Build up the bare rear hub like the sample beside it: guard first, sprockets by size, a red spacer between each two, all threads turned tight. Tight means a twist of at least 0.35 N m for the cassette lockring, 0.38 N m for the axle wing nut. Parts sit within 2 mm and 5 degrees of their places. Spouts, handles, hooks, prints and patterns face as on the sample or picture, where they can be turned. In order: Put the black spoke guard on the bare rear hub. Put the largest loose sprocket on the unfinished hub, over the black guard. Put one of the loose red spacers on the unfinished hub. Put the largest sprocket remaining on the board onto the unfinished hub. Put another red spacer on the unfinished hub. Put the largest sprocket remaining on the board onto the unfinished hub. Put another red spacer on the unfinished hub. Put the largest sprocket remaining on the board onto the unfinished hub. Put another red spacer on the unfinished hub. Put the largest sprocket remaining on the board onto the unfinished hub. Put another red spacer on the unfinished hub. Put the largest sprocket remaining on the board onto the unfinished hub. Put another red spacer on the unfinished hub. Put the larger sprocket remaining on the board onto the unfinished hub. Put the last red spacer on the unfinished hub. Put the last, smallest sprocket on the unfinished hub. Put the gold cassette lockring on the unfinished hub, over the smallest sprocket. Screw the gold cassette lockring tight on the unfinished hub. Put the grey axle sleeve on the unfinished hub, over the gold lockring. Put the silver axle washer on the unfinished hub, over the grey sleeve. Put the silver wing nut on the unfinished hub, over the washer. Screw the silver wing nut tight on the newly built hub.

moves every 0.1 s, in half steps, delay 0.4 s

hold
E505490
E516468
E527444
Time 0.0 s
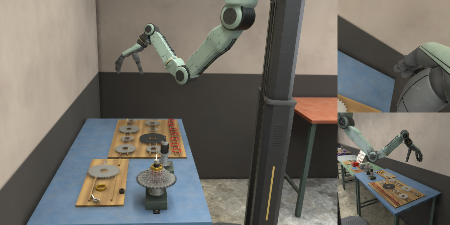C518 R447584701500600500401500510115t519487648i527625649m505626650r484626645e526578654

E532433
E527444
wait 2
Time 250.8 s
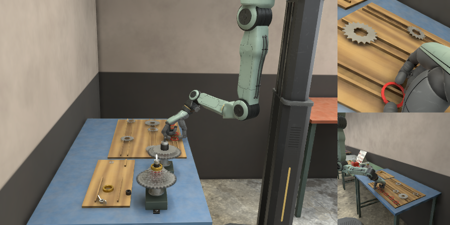C518 R513667650501598478400500495022t522527629i522585630m508552586r487549576e593606601

hold
R500498500i500496499m500501497r500501498
hold
hold
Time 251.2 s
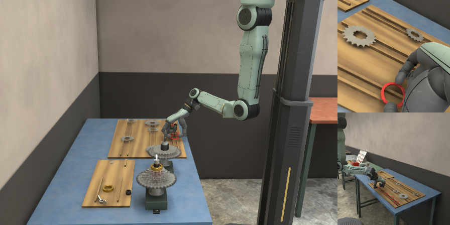C518 R513664650501598478400500495022t522527629i523585630m508553581r487549573e593606601

R499478494r499502499
R496454484500498500500
R494440464498496500500
R492434444498494500500
R491434429498494500500
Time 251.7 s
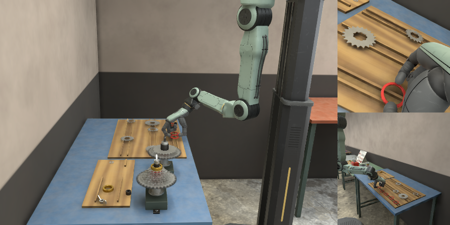C518 R513663650501597478400500495023t522527629i522585630m508554578r487550570e594606600

R488436419498492500500
R487440411496490500500
R485444409496490500500
R484452405496490500500
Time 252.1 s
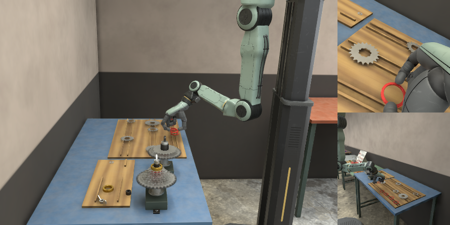C518 R512651643502597478400500492023t522527629i522585630m508554578r486551569e596606598

R484456403496490500500
R486460403496490500500
R484462401496490500500
R483468397496490500500
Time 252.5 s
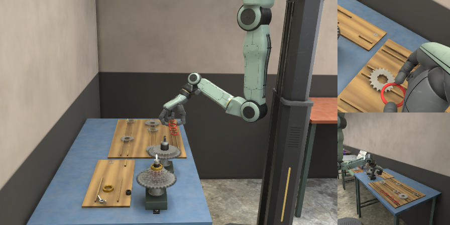C518 R509638624503597477401500486023t522527629i522585630m508554578r486551569e601606595

R483472397496490500500
R483478397496492500500
R484484399496492500500
R484494403496492500500
